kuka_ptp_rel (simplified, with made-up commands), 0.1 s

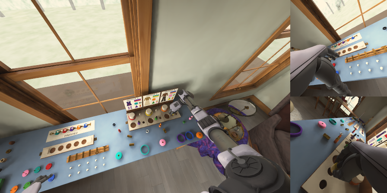R joints 19 38 50 73 -88 -108, 399 -510 61, 0 1 -100, 19 98 1, 19, tips 15 29 124, 22 63 126, 5 63 126, -12 43 56, -28 40 50. L joints -13 43 124 28 -68 24, 430 399 239, 0 0 -100, -100 0 0, 96, tips 15 12 123, 26 -105 124, 5 -106 125, -16 -106 122, -40 -102 103. Torso joints 584. Base. Camera 219 -43 908, 47 -35 -81, -59 -81 0

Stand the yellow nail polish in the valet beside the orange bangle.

R: PTP_REL {A1 0.08, A2 -0.01, A3 -0.08, A4 -0.04, A5 -0.01, A6 -0.04}
R: GRIP(4.2)
L: PTP_REL {A1 0.06, A2 -0.06, A3 -0.02, A4 -0.01, A5 -0.04, A6 -0.05}
